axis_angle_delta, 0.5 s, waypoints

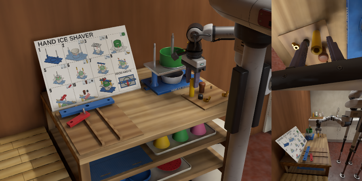R 650 -63 75, 0 0 -100, 100 4 0, 44. Camera -430 697 740, 80 -36 -47, -43 -90 -2

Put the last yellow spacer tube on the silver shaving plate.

position: 0.0 0.0 0.0; rotation: 0.15 0.66 0.73 0.7; gripper: 0.6
